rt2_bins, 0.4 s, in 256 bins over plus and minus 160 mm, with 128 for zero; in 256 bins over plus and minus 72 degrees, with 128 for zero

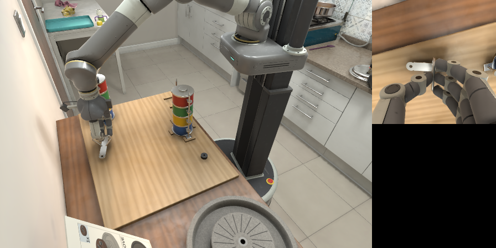R 720 200 91, 0 0 -100, -8 -100 0, 0, tips 0 -14 175, 30 10 177, 0 9 178, -30 9 178. Base. Camera 569 918 701, -19 -74 -64, -97 24 1

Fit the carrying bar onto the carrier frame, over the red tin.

0 128 128 151 128 128 128 255 128 128 128 128 128 128 128 128 128 128 128 128 128 128 128
